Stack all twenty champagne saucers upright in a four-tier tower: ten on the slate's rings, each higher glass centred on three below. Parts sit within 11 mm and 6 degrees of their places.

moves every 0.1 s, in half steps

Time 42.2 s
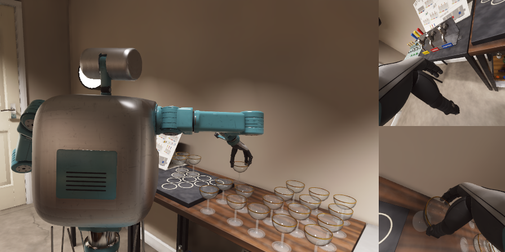C509 R566600583500600500590500543074t516503625i521592626m504592625e560535502 L393615563500600500504500400088t515505624i521402625m504402625e325589527

R392492536
R392494536500498500500
R392496536e481518577
R393500537500498500500e476518580
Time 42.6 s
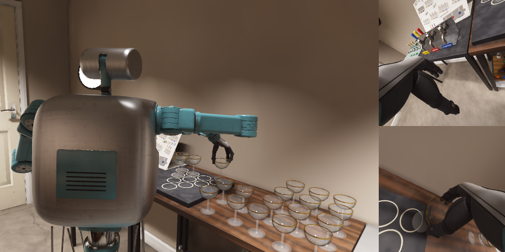C509 R543599590500600500590500544073t516504625i522591626m504592625e557540516 L393615563500600500504500400088t515505624i521402625m504402625e325589527

R393502537
R392508533498498501500
R396510531
R409512526
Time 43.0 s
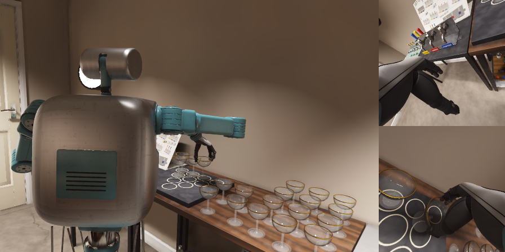C509 R523600596500600500589500545073t516504625i522591626m504592625e549545534 L393615563500600500504500400088t515505624i521402625m504402625e325589527

R424512520501498502500
R446510514
R464506509
R481504504
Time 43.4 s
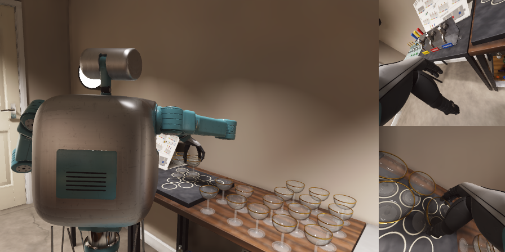C509 R507602600500600500589500546073t516504625i522591626m504592625e542549543 L393615563500600500504500400088t515505624i521402625m504402625e325589527

hold
hold
hold
R495506507495500496500e488496516
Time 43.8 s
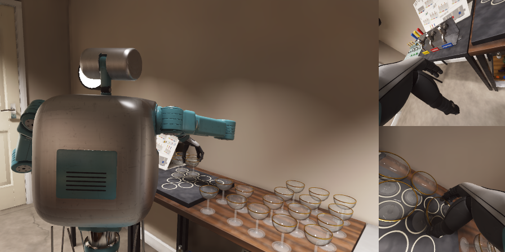C509 R507603601500600500589500546073t516504625i522591626m504592625e541549543 L393615563500600500504500400088t515505624i521402625m504402625e325589527

R488514516493500492500
R488516516
R495514507498500497500t501519499i499488500m501492499
R499510503t500506500i499496500m500497500
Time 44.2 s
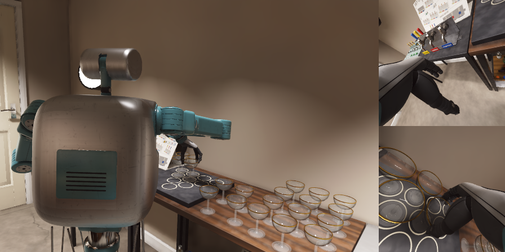C509 R505606603504600497589498546074t516503624i522591626m504592625e537550547 L393615563500600500504500400088t515505624i521402625m504402625e325589527

Rt500499500i500501500m500501500
Rt500499500i500502500m500502500
Rt500499500i500502500m500502500
Rt500499500i500502500m500502500
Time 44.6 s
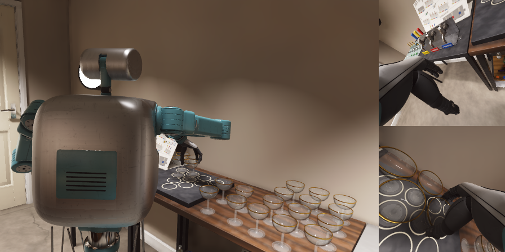C509 R505606603504600497589498546078t515501624i522594626m504595625e537550548 L393615563500600500504500400088t515505624i521402625m504402625e325589527

Rt500494500i500505500m500505500
Rt500490500i500507500m500509500
Rm500507500
Ri500504500
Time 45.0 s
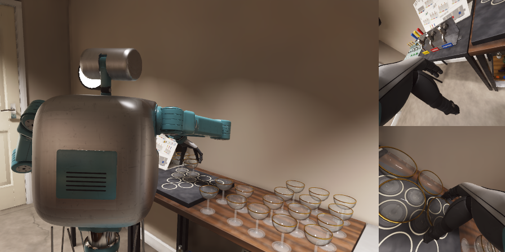C509 R505606603504600497589498546096t515491624i522601625m503603625e537550548 L393615563500600500504500400088t515505624i521402625m504402625e325589527

R500498500t500499500m501501500
R500486500
R502474499
R503470498i499500500
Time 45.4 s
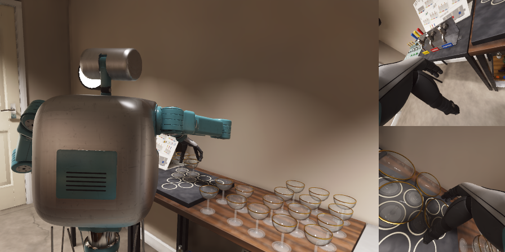C509 R505603603504600497589498546096t515491624i522603625m504603625e537549547 L393615563500600500504500400088t515505624i521402625m504402625e325589527

R508472498
R526478490500502500500
R547486478
R571492467501502502500
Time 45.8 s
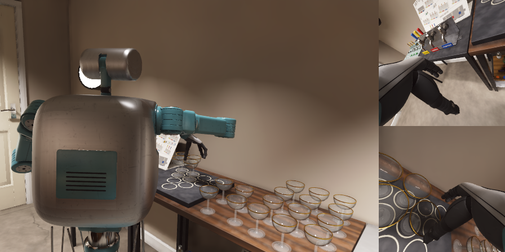C509 R512599600504600497589498545096t515491624i521603625m504603625e542547543 L393615563500600500504500400088t515505624i521402625m504402625e325589527

R587494463501502502500
R596494458501504502500
R599496456501504502500
R601500455501504502500
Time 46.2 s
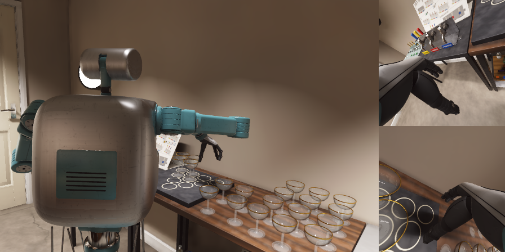C509 R533598591502600498590499543096t515491624i521603625m504603625e553543526 L393615563500600500504500400088t515505624i521402625m504402625e325589527

R602500457501504502500
R602500457501506502500
R601502455
R601502455503504501500
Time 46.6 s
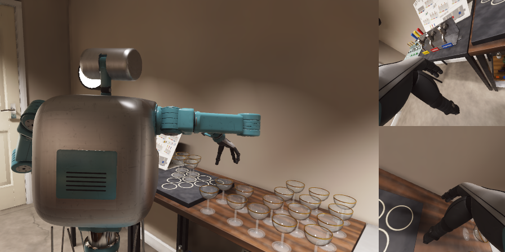C509 R552598583501600498591500540096t515491624i521603625m504603625e559537508 L393615563500600500504500400088t515505624i521402625m504402625e325589527

R601502455503506501500
R602504457501506502500
R600506458501506502500e502484442
R599508456
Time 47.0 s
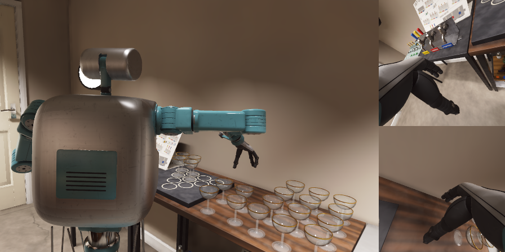C509 R576599573500600500593501536096t515491624i521603625m504603625e560532494 L393615563500600500504500400088t515505624i521402625m504402625e325589527

R599508456502504499500
R601510455500506500500
R600510458502506499500
R599512456501504497500
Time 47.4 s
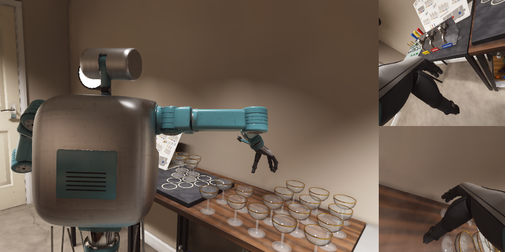C509 R598601563500600500594500533096t515491624i521603625m504603625e560530487 L393615563500600500504500400088t515505624i521402625m504402625e325589527

R599512456499504498500
R599510456500504500500
R597510457502504499500
R590510461
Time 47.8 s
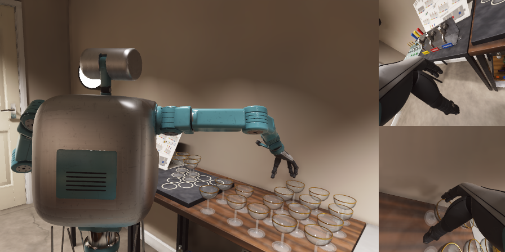C509 R619604554500600500595500531096t515491624i521603625m504603625e560530487 L393615563500600500504500400088t515505624i521402625m504402625e325589527

R578508468499502498500
R557506475
R537504484
R518502492
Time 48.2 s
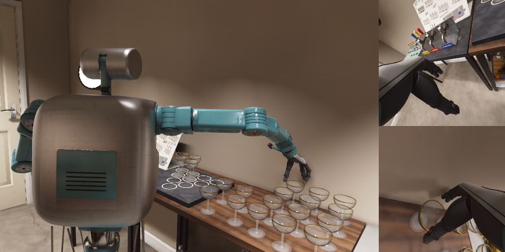C509 R630605549500600500595500530096t515491624i521603625m504603625e560532491 L393615563500600500504500400088t515505624i521402625m504402625e325589527

hold
hold
hold
hold
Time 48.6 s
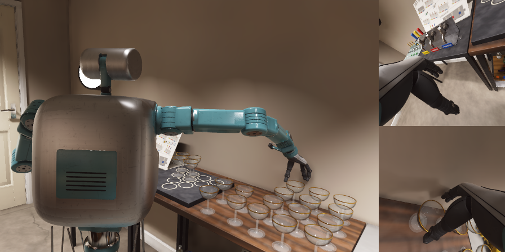C509 R630605549500600500595500530096t515491624i521603625m504603625e560532491 L393615563500600500504500400088t515505624i521402625m504402625e325589527

R499512503t500501500i500499500m500498500
R496524505501502502500t500504500i500498500m500497500
R496528505t500504501m500499500
R498526501t500511502i500494501m500496500
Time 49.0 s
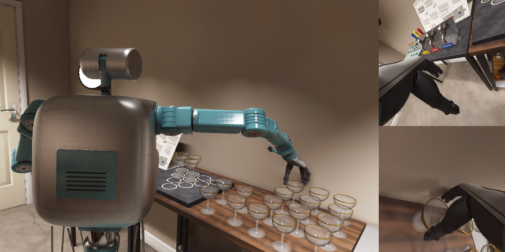C509 R629610550499600500596501529091t515495625i521600625m504601625e560533493 L393615563500600500504500400088t515505624i521402625m504402625e325589527

R500520500t500505500i500495500m500495500
R500512500t500508499i500491500m500490500
Rt500499500i500501500m500499500
Rt500508501i500495501m500499500
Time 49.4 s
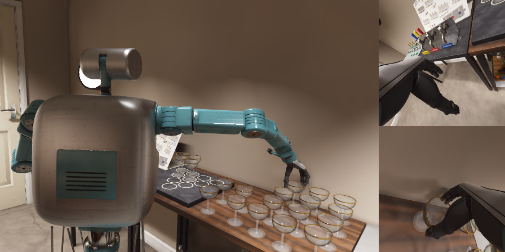C509 R629612550499600500596500529081t515500625i521596626m504596625e560534495 L393615563500600500504500400088t515505624i521402625m504402625e325589527

Rt500520502i500489502m500496500
Rt501524500i500485501m500493500
Rt501523500i500484501m500491500
Rt501522499i499483500
hold
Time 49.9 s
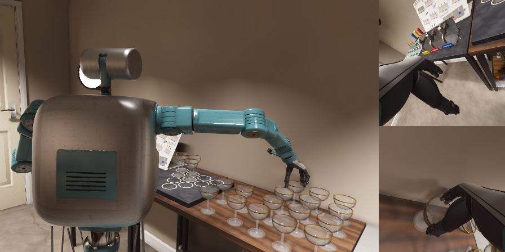C509 R629612550499600500596501529075t515504626i521593626m504594625e560534495 L393615563500600500504500400088t515505624i521402625m504402625e325589527

R495492503
R486482508500498500500
R467474519499494498500e500494475
R446474530500488500500
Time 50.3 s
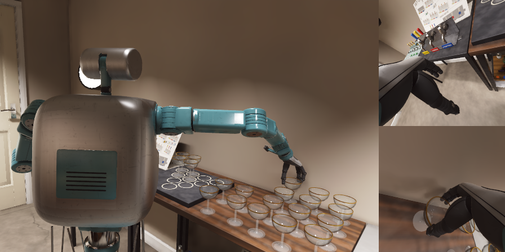C509 R624608553500600500595500532075t515504625i521593626m504594625e560533492 L393615563500600500504500400088t515505624i521402625m504402625e325589527

R426478544500482500500
R410482553500476500500
R403486557500470500500
R402488555501468502500
